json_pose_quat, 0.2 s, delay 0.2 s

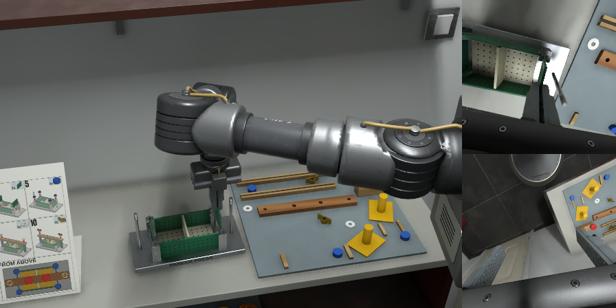R 381 -62 450, 0 0 -100, 0 100 0, 110. L 387 584 117, 0 0 -100, 26 -97 0, 3. Base. Camera -712 527 1066, 81 2 -59, 1 -100 -1
{"right": {"position": [0.381, -0.062, 0.450], "rotation": [0.000, 0.000, -1.000, 0.000], "gripper": 0.110}, "left": {"position": [0.387, 0.584, 0.117], "rotation": [0.001, 0.991, 0.131, 0.001], "gripper": 0.003}, "base": [0.000, 0.000, 0.000]}

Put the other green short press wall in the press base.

{"right": {"position": [0.382, -0.062, 0.450]}, "left": {"position": [0.388, 0.583, 0.111], "gripper": 0.000}}
